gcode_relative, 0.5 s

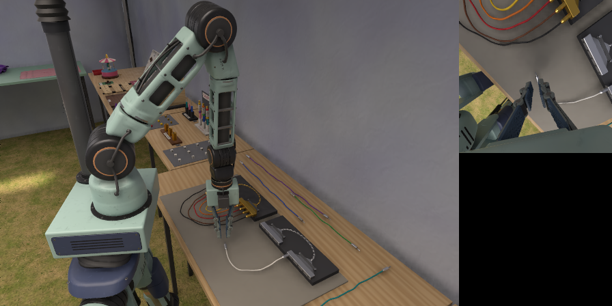R 292 113 76, 0 -1 -100, 100 3 0, 16. Base. Camera 254 -689 791, 7 88 -47, 100 -8 -1

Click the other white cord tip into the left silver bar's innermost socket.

G91 G1 X6.5 Y-7.1 Z-38.8 A0.0 B0.0 C0.6 S16.2
